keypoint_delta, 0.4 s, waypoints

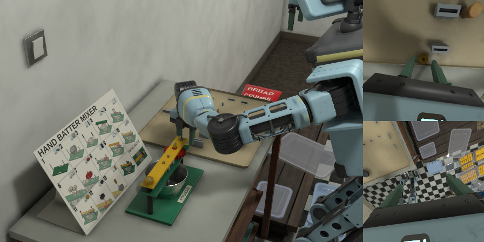R 478 721 1909, 0 100 0, 52 0 86, 110. L 21 1023 1486, 0 100 0, 84 0 -54, 41. Base. Camera 1067, 0 53 85, 100 -1 0

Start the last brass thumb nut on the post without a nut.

R500500500 L499526496500500501499500500 B500500500
